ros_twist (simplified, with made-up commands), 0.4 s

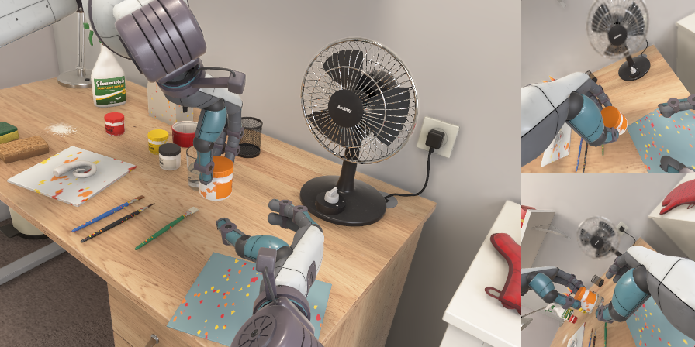R 682 198 200, -53 84 -11, 85 53 -4, 70, tips 22 13 154, 30 103 155, 6 103 155. L 620 301 237, 1 1 -100, -39 -92 -1, 46, tips 22 -23 153, 30 -91 155, 5 -87 154. Camera 637 -347 594, 8 86 -50, 100 -4 8

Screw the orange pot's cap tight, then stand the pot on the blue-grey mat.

right_twist: {linear: {x: -0.066, y: 0.045, z: -0.008}, angular: {x: 0.25, y: 0.08, z: 0.09}}
right_gripper: {position: 0.070}
right_thumb: {thumb_x: 0.000, thumb_y: 0.000, thumb_z: 0.000}
right_index: {index_x: 0.000, index_y: 0.000, index_z: 0.000}
right_middle: {middle_x: 0.000, middle_y: 0.000, middle_z: 0.000}
left_twist: {linear: {x: -0.015, y: -0.059, z: 0.006}, angular: {x: 0.00, y: -0.01, z: 0.62}}
left_gripper: {position: 0.031}
left_thumb: {thumb_x: 0.000, thumb_y: 0.000, thumb_z: 0.000}
left_index: {index_x: 0.000, index_y: 0.000, index_z: 0.000}
left_middle: {middle_x: 0.000, middle_y: 0.000, middle_z: 0.000}
